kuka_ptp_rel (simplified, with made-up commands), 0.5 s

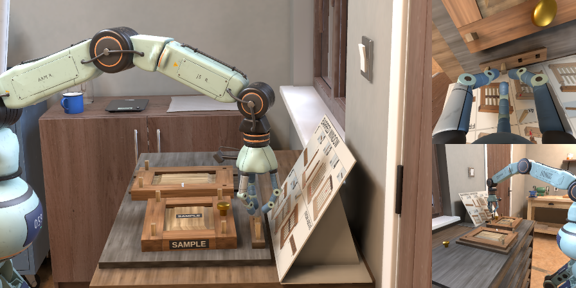R joints 16 53 53 3 66 -62, 622 -185 98, 0 1 -100, 71 70 1, 20, tips 0 -18 147, 15 9 146, -16 9 147. Torso joints 265. Base. Camera 533 -1755 672, 0 97 -26, 100 0 -2

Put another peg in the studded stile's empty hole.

PTP_REL {A1 -0.08, A2 2.07, A3 0.62, A4 0.06, A5 -2.70, A6 -0.07}
GRIP(19.9)
